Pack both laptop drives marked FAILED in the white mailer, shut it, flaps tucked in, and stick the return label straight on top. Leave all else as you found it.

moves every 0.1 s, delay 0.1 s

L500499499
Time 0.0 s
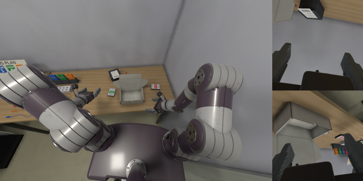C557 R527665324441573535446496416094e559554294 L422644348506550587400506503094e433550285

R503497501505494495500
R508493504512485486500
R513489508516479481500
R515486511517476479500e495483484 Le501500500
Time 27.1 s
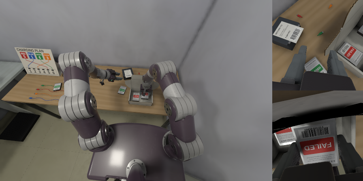C557 R522693363500600500600500491069e533578325 L468661389564568535536514408041e441568325

L507530502487536508500
L507521498488534510500
L505510497492521508500
hold
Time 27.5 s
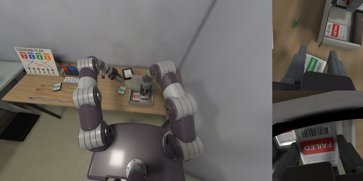C557 R522693363500600500600500491069e533578324 L470670390563578493491498400041e443585337

L501499498
hold
R500501499
R500512501
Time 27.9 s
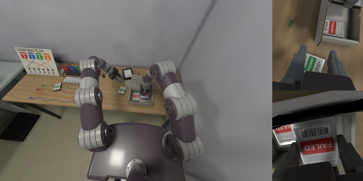C557 R522693363500600500600500491069e533578325 L471670390562578493491498400041e443586338

R501523502
R501529503
R502530504 L501499498
R506528504
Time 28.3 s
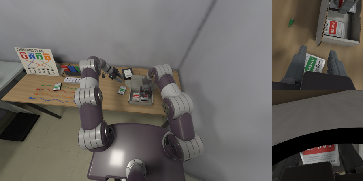C557 R522705365500600499600500491069e532588329 L471671390562578493491498400041e443586338

R510523504
R508517504
R504512503
R502508501
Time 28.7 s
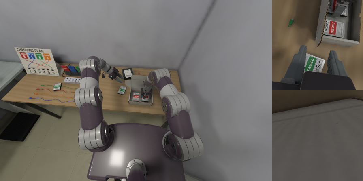C557 R525714367500600500600500491069e533596331 L471671390562578493491498400041e443585338

R501505500501500500510
R500502499501500500508
hold
R501498499
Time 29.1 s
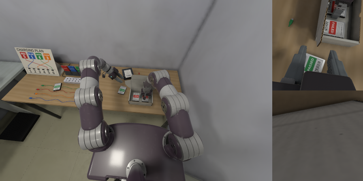C557 R525715367500600500600500491077e533598331 L471671390562578493491498400041e443586338

hold
R501499499
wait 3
R501492499
R501484499
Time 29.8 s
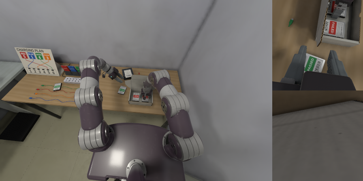C557 R525715367500600500600500491077e534597331 L471671390562578493491498400041e443586338

R500472498
R501462498501498500500
R507457496508486497500
R513456492516473494500
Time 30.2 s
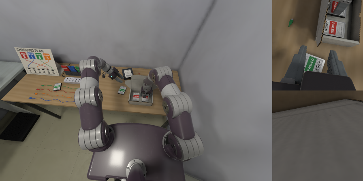C557 R525704367500600502600500492077e534588329 L471671390562578493491498400041e443586338

R519455482519468497500
R525455475517471503491
R530462478514478508500
R530470484511485511500
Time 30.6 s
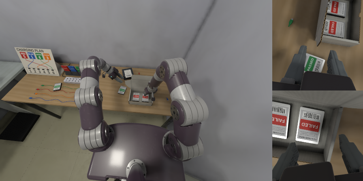C557 R534683360494596529593495535068e545562317 L471670390562578493491498400041e443586338

R530474490510487514489
R536472506513486516500
R540472522515483518489
R538478535515476516500
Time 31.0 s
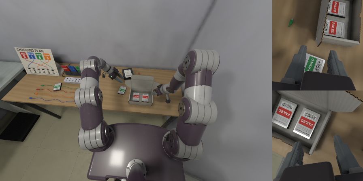C557 R548671360467585541584506555047e566557314 L471671390562578493491498400041e443586338

R534486542515470511494
R525495540512464505500
R515503532507461499500
R505510519502460493500
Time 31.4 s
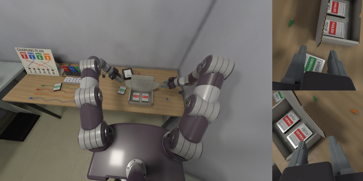C557 R559667377437571532548503588040e579572321 L470671390562578493491498400041e443586338

R499513509499464490500
R498509503499479493500
hold
hold
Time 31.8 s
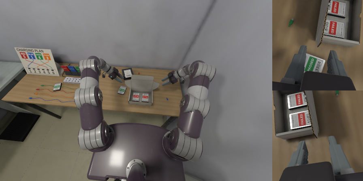C557 R560671381437577504508502600040e578583327 L471671390562578493491498400041e443585337

hold
R491508499 L509507498
R483517499 L518516497501500499500
R479521499 L522520496501499499500
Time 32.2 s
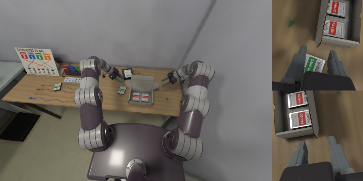C557 R558672381437577505509501600040e577583328 L472672390562578493491498400041e444586338

R481519499 L521518496
R488512498 L513510497
hold
hold
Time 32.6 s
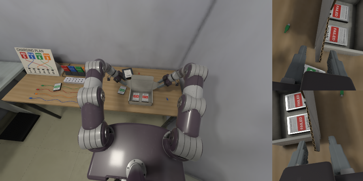C557 R551680381437577505509501600040e574587330 L480679389563577494492499400041e448589339

R500499498500500499460 L499499499501500500460
R500499499 L500500499
L500500499500500500500
hold
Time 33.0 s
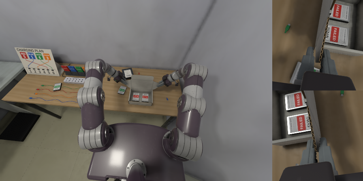C557 R551680381438578505509501600006e573586330 L480679389563578495492500400006e448589339

R500499499
hold
hold
R500499497501505500500 L500499497500496500500
R499499495501510500500 L500499495500490500500
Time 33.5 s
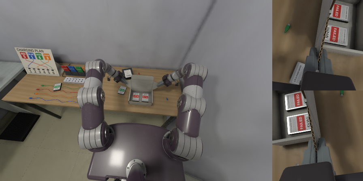C557 R551680381438578507512501599006e573585330 L480679388563578496494499400006e448589339

R498498493500516500500 L501498493500484500500
R497498491500521501500 L502498491500479500500
R496498490500524501500 L503498489500476500500
R494498490500524500500 L504498489500475500500
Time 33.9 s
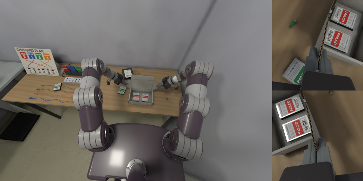C557 R551680378442577525540500592006e573577326 L480679385562577514523500403006e448580334

R493499490500524500500 L505499489500475501500
R492499491499524500500 L507499490500476501500e512485488
R492499492499525500500 L508499490500476500500e515486490
R491499492500525500500e488494496 L508499491500476500500e517490487
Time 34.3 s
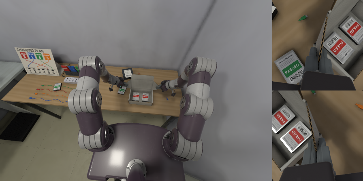C557 R548679375455578544570501571006e568570323 L482679382552578536557500418006e452572328

R490499493500524500500e478491499 L508499491500476500500
R490499494500524500500 L509498492500476500500
R489499495500525500500 L509499493500476500500
R489499495500525500500 L509499494500476500500
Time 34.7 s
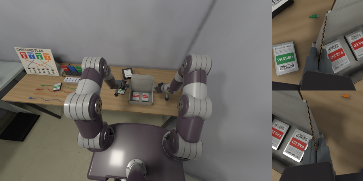C557 R545680372474578557591501541006e558567322 L484679379535578552583500444006e461570321

R489499496500524499500 L510498495500475500500
R489499497501524499500 L511498496501475500500
R489498499501525500500 L511498497501476500500
R489499499502524500500 L511498497502477499500
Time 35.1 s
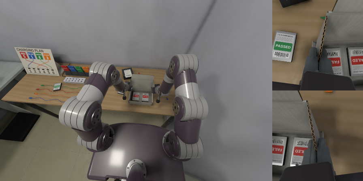C557 R541680371497578562600500505006e544566322 L488679377514578561598500478006e471571314

R490501497505520500500 L510500496505480499500
R492503494509516500500 L507502494509484499500
R494506491514509499500 L504505491514491498500
R496508489518503498500 L502507489519497498500
